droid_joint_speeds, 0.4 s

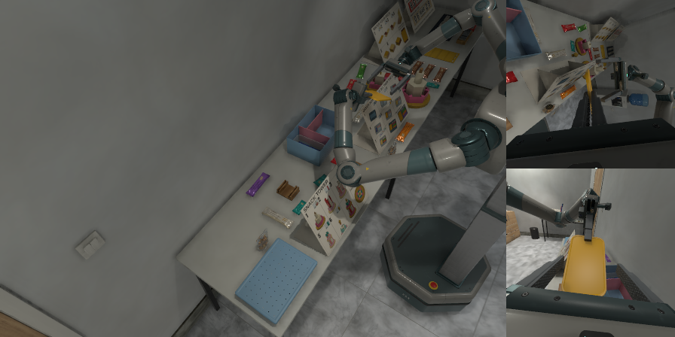R joints 111 43 -139 103 -147 -39 50, 608 -81 389, 7 96 -26, 100 -7 -1, 128. L joints 57 36 -42 105 -78 71 55, 599 39 409, 0 -86 -51, 0 -51 86, 5. Torso joints 806. Base. Camera -71 1330 1560, 51 -40 -76, -70 -71 -10

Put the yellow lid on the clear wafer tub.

[-0.29, 0.26, 0.46, 0.31, 0.48, 0.70, -0.43, 0.00, 0.10, 0.04, -0.05, -0.10, -0.07, 0.05, 0.21, 1.00, 0.000, 0.000, 0.000, 0.000]
